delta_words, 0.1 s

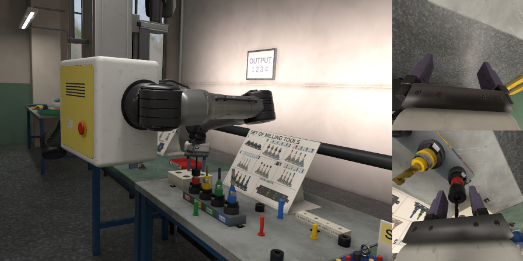R 12 323 1309, 0 100 0, -100 0 6, 46. L -285 340 1414, 0 100 0, 62 0 -79, 94. Base. Camera 458, 0 13 99, 100 -4 0

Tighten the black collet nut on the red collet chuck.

R ccw 18 close 23 L right 0 B500500500
